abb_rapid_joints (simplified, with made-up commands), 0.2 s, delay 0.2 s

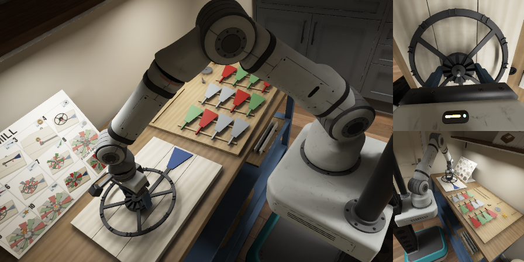R joints -47 41 93 1 45 132, 456 430 54, 0 1 -100, 100 8 0, 79. Torso joints 512. Base. Camera -30 615 744, 51 -50 -70, -78 -61 -13
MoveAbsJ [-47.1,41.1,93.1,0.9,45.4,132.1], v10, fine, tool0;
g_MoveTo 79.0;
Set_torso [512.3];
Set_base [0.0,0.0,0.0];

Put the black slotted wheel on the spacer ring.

MoveAbsJ [-47.1,41.5,93.1,0.9,45.1,132.1], v10, fine, tool0;
g_MoveTo 94.0;
